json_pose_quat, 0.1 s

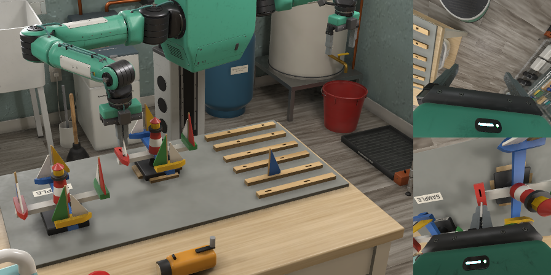R 405 -586 977, 0 0 -100, 24 97 0, 3. L 470 261 1095, 0 1 -100, 0 100 1, 110. Base. Camera 1748 -1349 1833, -68 55 -48, 62 78 1
{"right": {"position": [0.405, -0.586, 0.977], "rotation": [0.001, 0.121, 0.993, 0.001], "gripper": 0.003}, "left": {"position": [0.470, 0.261, 1.095], "rotation": [0.002, 0.000, -1.000, -0.003], "gripper": 0.110}, "base": [0.000, 0.000, 0.000]}

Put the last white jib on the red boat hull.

{"right": {"position": [0.405, -0.586, 0.971], "gripper": 0.000}, "left": {"position": [0.471, 0.261, 1.095]}}
